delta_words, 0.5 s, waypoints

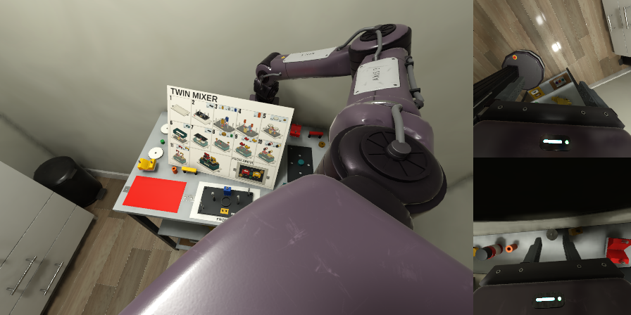R 110 621 646, 5 94 34, 99 0 -15, 42. L -413 495 -93, 0 100 0, -72 0 69, 110. Base. Head -46 56. Camera 688, 0 83 56, 100 0 0

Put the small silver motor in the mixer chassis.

R right 2 down 44 away 6 tipaway 0 L right 0 tipaway 0 B500500500 E501500
